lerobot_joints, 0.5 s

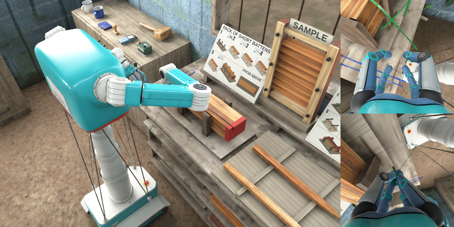R joints 65 50 -80 119 72 -70 -25, 353 -138 980, 0 16 -99, -32 94 15, 0, tips 0 -6 125, 4 0 127, 0 6 128, -5 0 127. L joints 14 38 -41 126 49 -61 121, 331 80 971, 23 -67 -70, -51 -70 50, 37, tips 0 25 123, 25 0 123, 0 -25 123, -25 0 123. Torso joints 592. Base. Camera -325 -1128 2093, 40 58 -71, 78 -62 -6
{"right_j1.pos": 64.6, "right_j2.pos": 49.5, "right_j3.pos": -80.0, "right_j4.pos": 119.1, "right_j5.pos": 72.0, "right_j6.pos": -70.2, "right_j7.pos": -25.1, "right_grip.pos": 0, "right_thumb_x.pos": 0.0, "right_thumb_y.pos": -5.8, "right_thumb_z.pos": 124.9, "right_index_x.pos": 4.3, "right_index_y.pos": 0.0, "right_index_z.pos": 127.0, "right_middle_x.pos": 0.0, "right_middle_y.pos": 6.1, "right_middle_z.pos": 127.8, "right_ring_x.pos": -5.2, "right_ring_y.pos": 0.0, "right_ring_z.pos": 126.5, "left_j1.pos": 13.6, "left_j2.pos": 37.9, "left_j3.pos": -40.9, "left_j4.pos": 126.4, "left_j5.pos": 48.7, "left_j6.pos": -61.4, "left_j7.pos": 120.9, "left_grip.pos": 29, "left_thumb_x.pos": 0.0, "left_thumb_y.pos": 25.0, "left_thumb_z.pos": 122.8, "left_index_x.pos": 24.8, "left_index_y.pos": 0.0, "left_index_z.pos": 123.2, "left_middle_x.pos": 0.0, "left_middle_y.pos": -25.0, "left_middle_z.pos": 123.3, "left_ring_x.pos": -24.9, "left_ring_y.pos": 0.0, "left_ring_z.pos": 123.3, "t1.pos": 591.9, "forward.pos": 0.0, "left.pos": 0.0, "turn_left.pos": 0.0}

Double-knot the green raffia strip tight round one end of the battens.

{"right_j1.pos": 57.6, "right_j2.pos": 58.0, "right_j3.pos": -77.1, "right_j4.pos": 116.6, "right_j5.pos": 75.5, "right_j6.pos": -53.1, "right_j7.pos": -54.0, "right_grip.pos": 0, "right_thumb_x.pos": 0.0, "right_thumb_y.pos": 13.0, "right_thumb_z.pos": 113.0, "right_index_x.pos": -24.0, "right_index_y.pos": 0.0, "right_index_z.pos": 109.3, "right_middle_x.pos": 0.0, "right_middle_y.pos": -24.4, "right_middle_z.pos": 109.0, "right_ring_x.pos": 21.1, "right_ring_y.pos": 0.0, "right_ring_z.pos": 108.8, "left_j1.pos": 13.0, "left_j2.pos": 37.7, "left_j3.pos": -40.8, "left_j4.pos": 126.6, "left_j5.pos": 48.0, "left_j6.pos": -60.9, "left_j7.pos": 121.1, "left_grip.pos": 29, "left_thumb_x.pos": 0.0, "left_thumb_y.pos": 24.9, "left_thumb_z.pos": 122.7, "left_index_x.pos": 25.0, "left_index_y.pos": 0.0, "left_index_z.pos": 123.7, "left_middle_x.pos": 0.0, "left_middle_y.pos": -25.2, "left_middle_z.pos": 123.7, "left_ring_x.pos": -24.3, "left_ring_y.pos": 0.0, "left_ring_z.pos": 123.8, "t1.pos": 591.9, "forward.pos": 0.0, "left.pos": 0.0, "turn_left.pos": 0.0}
